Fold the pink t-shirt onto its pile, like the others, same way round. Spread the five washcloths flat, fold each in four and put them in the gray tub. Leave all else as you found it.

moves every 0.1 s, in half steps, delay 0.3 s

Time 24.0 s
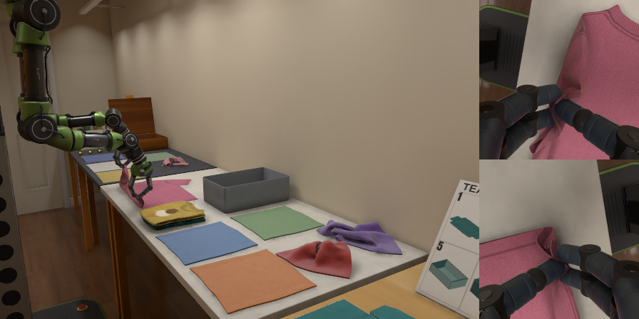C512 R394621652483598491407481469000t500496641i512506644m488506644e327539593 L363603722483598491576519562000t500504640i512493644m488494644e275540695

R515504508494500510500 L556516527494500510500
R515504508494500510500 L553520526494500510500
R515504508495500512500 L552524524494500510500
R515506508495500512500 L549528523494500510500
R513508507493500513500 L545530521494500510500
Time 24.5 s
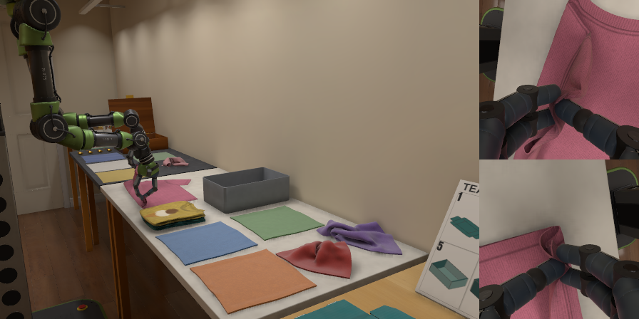C512 R398622653475596486409472470000t500496641i512506644m488506644e334540600 L375606728475596486574528560000t500504640i512493644m488494644e294539700

R510508506492500511500 L540534519494500510500
R512506505494500510500 L537536518494500510500
R509508504494500510500 L532538517494500510500
R509508504494500510500 L528540514496500509500
R506510503495500512500 L522542511497500511500
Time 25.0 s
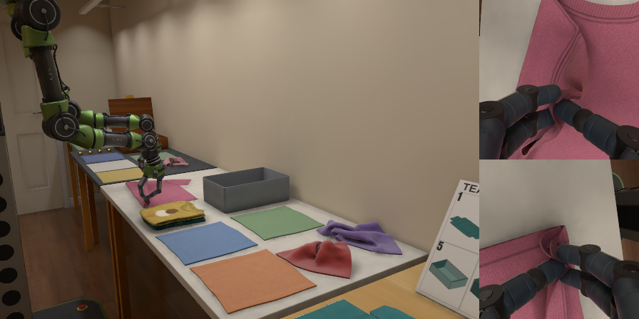C512 R401624655467593481412463472000t500496641i512506644m488506644e341539606 L385613732467592482572538559000t500504640i512493644m488494644e311534706

R505510502495500512500 L518542508496500509500
R503508501494500510500 L513538507496500509500
R500506500495500507500 L509536504495500507500
R500506500495500507500 L504530503497500506500
L499518498497500504500
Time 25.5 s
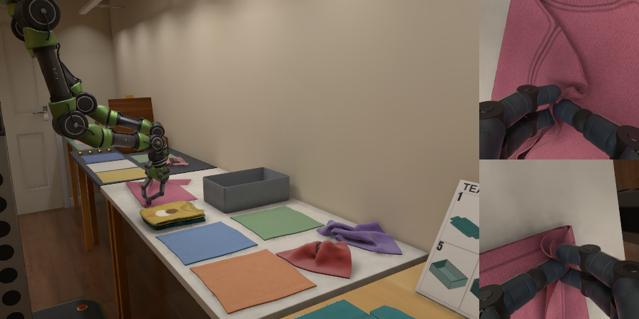C512 R402626656459589478415454473000t500496641i512506644m488506644e347538611 L390623735459589478568545557000t500504640i512493644m488494644e328524712

hold
hold
L495496498
hold
hold
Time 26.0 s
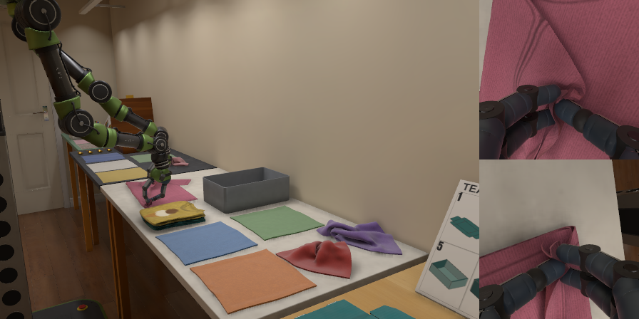C512 R403627656456587476417451474000t500496641i512506644m488506644e350538613 L391627735456587476567549556000t500504640i512493644m488494644e341514717

hold
hold
hold
hold
R497498499
hold
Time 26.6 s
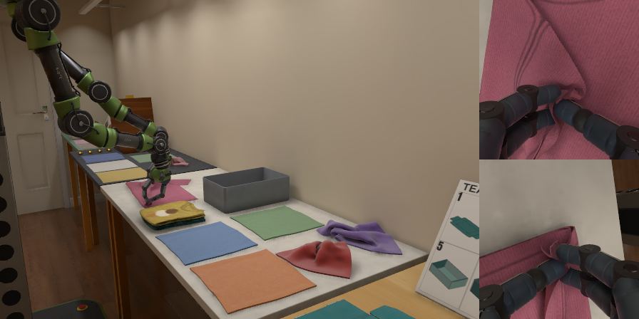C512 R402627656456587476417451474000t500496641i512506644m488506644e350538613 L391627735457587476567549556000t500504640i512493644m488494644e340514717

hold
L492494498503500496500
L483484493504500491500
L474478489505500488500
L470472487507500487500
L467470486508500485500
L461464483510500481500
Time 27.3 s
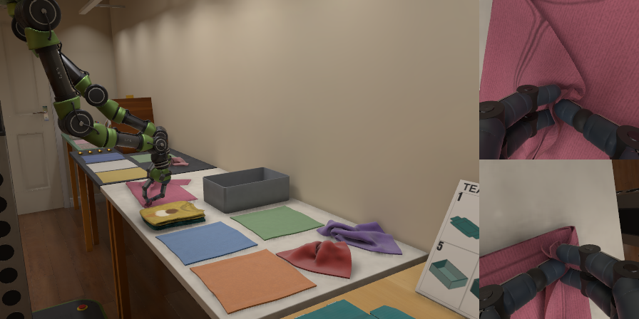C512 R403627656456587476417451474000t500496641i512506644m488506644e350538613 L390626735459588478568546557000t500504640i512493644m488494644e328524712

L455460481513500477500
L453456480514500476500
L451458481514500479500
L453464480509500484500
L455470481508500485500
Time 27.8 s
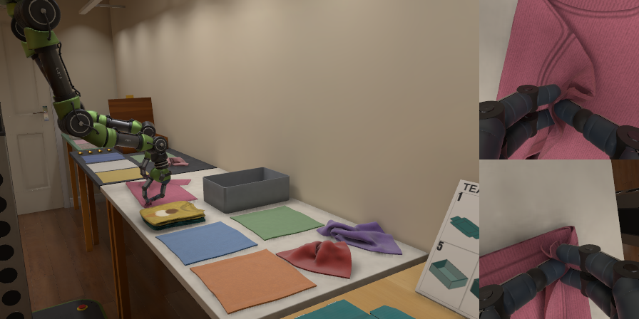C512 R402627656456587476417451474000t500496641i512506644m488506644e350538613 L383619732472595484574532560000t500504640i512493644m488494644e304536703

L458474482507500487500
L458474482507500487500
L457474480507500487500
L455474481507500487500
L455474481507500487500
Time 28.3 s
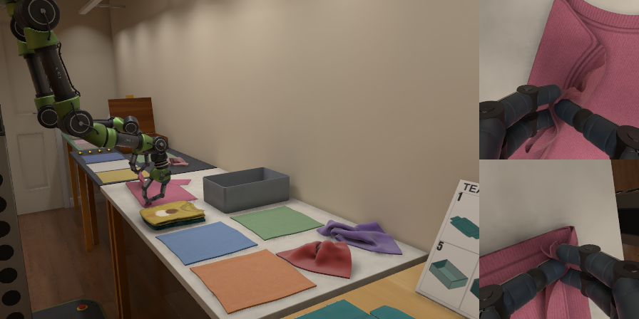C512 R402627656456587476417451474000t500496641i512506644m488506644e350537613 L374612728484598492577518562000t500504640i512493644m488494644e286540697

L453476480507500487500
L449480478507500487500
L445484475507500487500
L448486476507500487500
L471494488503500494500
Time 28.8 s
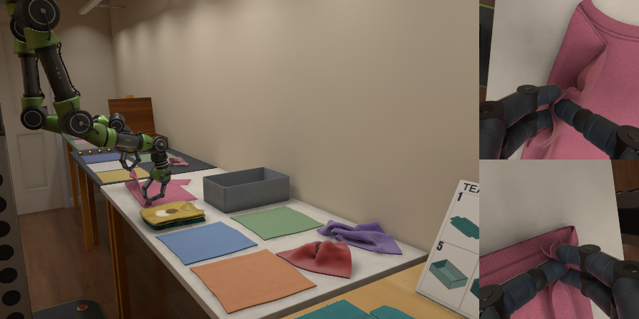C512 R402627656456587476417451474000t500496641i512506644m488506644e350537613 L365606724494600497578507562000t500504640i512493644m488494644e270539693

L504506503500500500500
L531514515497500506500
L543518520496500509500
L544518522496500509500
L541518521496500509500
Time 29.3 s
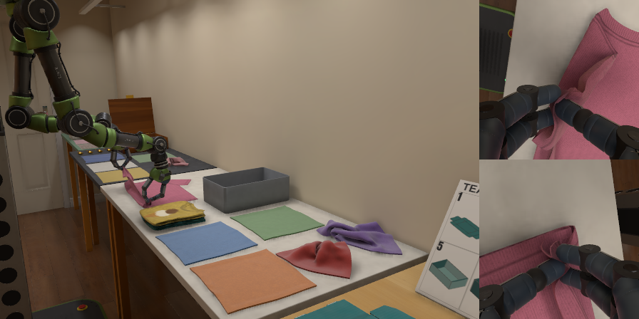C512 R402626656457587476417451474000t500496641i512506644m488506644e350537613 L359605722499600499578501562000t500504640i512493644m488494644e264539692

L540522519496500509500
L542528518494500510500
L543532520494500510500
L544536522492500511500
L544536522492500511500
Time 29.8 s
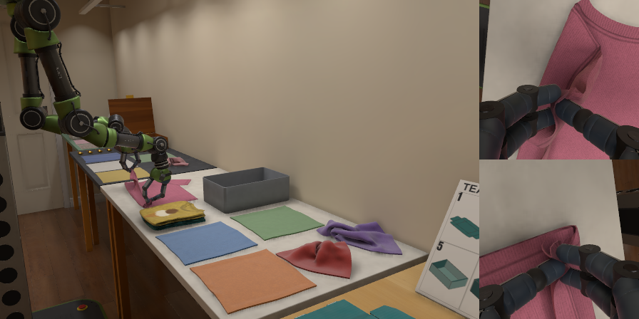C512 R402627656457587476417451474000t500496641i512506644m488506644e350537613 L368610726492600496578509562000t500504640i512493644m488494644e278540695

L543536520495500512500
L539536517496500509500
L534538516496500509500
L530540513495500507500
L527538512497500506500
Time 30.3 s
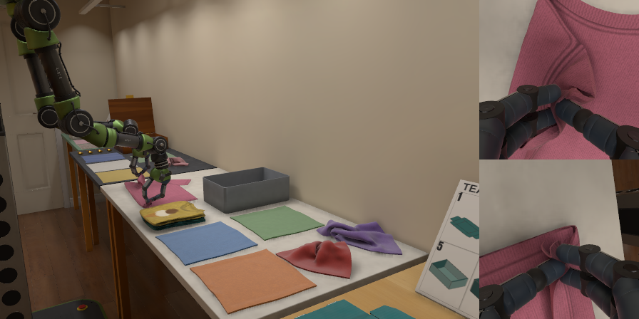C512 R402627656457587476417451474000t500496641i512506644m488506644e350537613 L378618731483598491576519562000t500504640i512493644m488494644e295538701

L519528510497500504500
L510514506
hold
hold
hold
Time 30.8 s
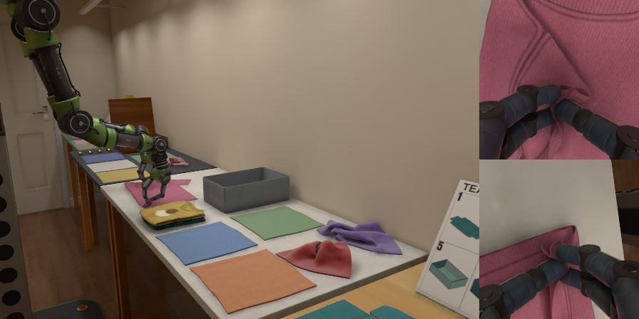C512 R402627656456587476417451474000t500496641i512506644m488506644e350538613 L384626734478597488575525561000t500504640i512493644m488494644e307535705

hold
hold
hold
hold
R499498498505500493500t500519489i500483492m500483491 L499500498503500496500t500481489i500518491m500517491
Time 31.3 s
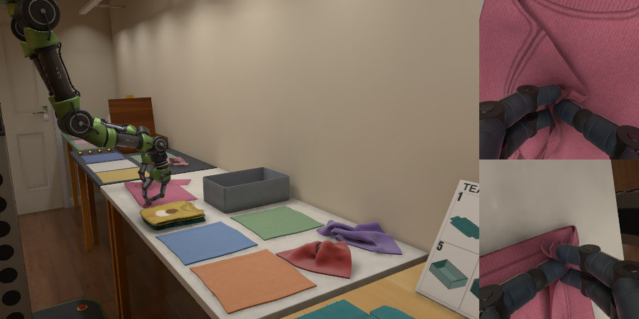C512 R402627656456587476417451474000t500496641i512506644m488506644e350538613 L384626734478597488575525561000t500504640i512493644m488494644e307535705

R497498499508500485500t500516491i500486493m500485493 L499500498503500494500t500482490i500517492m500516492
R496498497512500480500t500511495i500490496m500490495 L499500498504500491500t500488495i500512495m500511495
R497498499513500477500t500498501i500501500m500501500 L499498498506500490500t500501502i500501500m500500499
R499498498513500477500t500489504i500508502m500508502 L498498501506500490500t500511505i500493502m500493502
R499500498513500477500t500486504i500510502m500509502 L498500501506500490500t500514505i500491502m500491502
R499500498513500477500t500485504i500511502m500511502 L500500500506500490500t500516504i500489501m500489502
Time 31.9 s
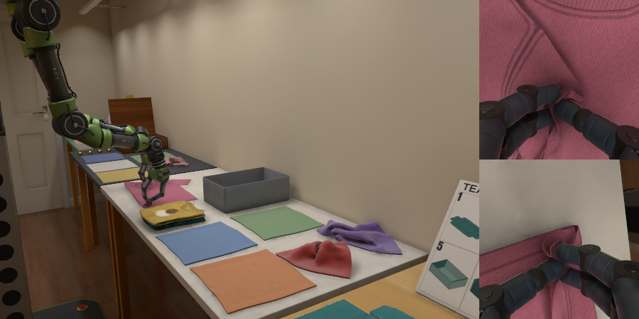C512 R402627656465592481412461472000t500496641i512507644m488507645e344539609 L384627734482598490576520561000t500505641i512492645m488493645e304536704

R499500498513500477500t500492502i500506501m500506501 L500500500506500490500t500507501i500494501m500494501
R499498498513500477500t500495500i500505500m500505500 L500500500506500490500t500505500i500495500m500495500
R497498499513500477500t500497500i500504500m500504500 L500500500507500487500i500497500m500496500
R500500500513500474500 L503500501508500485500m500497500
R504502503515500474500t500498500i500503500m500503500 L504502503509500484500t500502500i500497500m500497500
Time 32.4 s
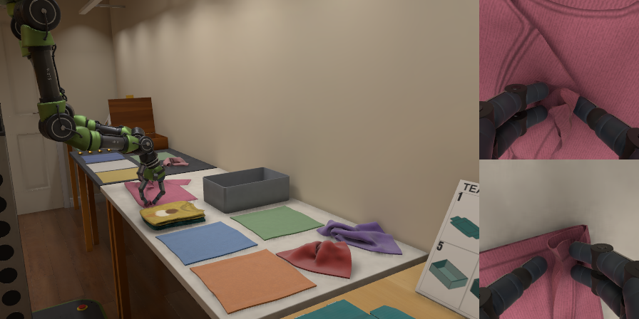C512 R403627656481598490407479469021t500480646i512518646m488518647e336540602 L384627734489599494577512562021t500520646i512482647m488482647e300537702

R506502503514500472500 L507502505510500481500i500498500
R509502504515500474500 L510502506510500481500
R515502508510500481500 L515500508508500485500
R519500510508500489500 L524498510506500490500
R523500513503500494500 L527498512
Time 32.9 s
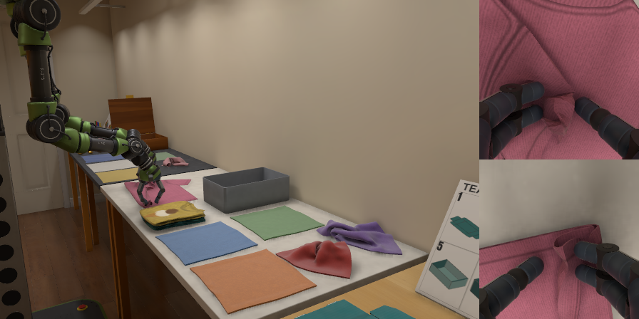C512 R405627657501600500405501468027t500477645i512522646m488522647e330540595 L386627735501600501578499562027t500523646i512478647m488478647e295538700

R525500512 L528500514
R525500512501500497500 L526500515501500497500
R525498512 L526498515
R525498512501500497500 L526498513501500497500
R525498512 L527498512501500497500
